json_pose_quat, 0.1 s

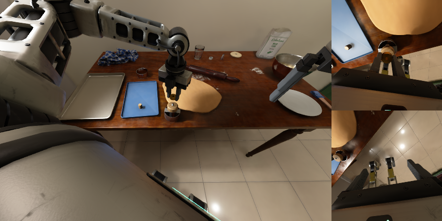R 378 -141 1053, 0 0 -100, 0 -100 0, 110. L 417 184 888, -1 0 -100, 2 -100 0, 28. Head 30 52. Camera 105 38 1222, 53 31 -78, 51 -86 0
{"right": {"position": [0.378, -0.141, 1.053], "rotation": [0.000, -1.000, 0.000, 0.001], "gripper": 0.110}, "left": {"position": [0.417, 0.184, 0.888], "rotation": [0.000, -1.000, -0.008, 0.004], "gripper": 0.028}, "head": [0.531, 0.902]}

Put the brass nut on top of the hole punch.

{"right": {"position": [0.378, -0.141, 1.054]}, "left": {"position": [0.418, 0.181, 0.881], "rotation": [-0.001, -1.000, -0.008, 0.003], "gripper": 0.001}, "head": [0.528, 0.902]}
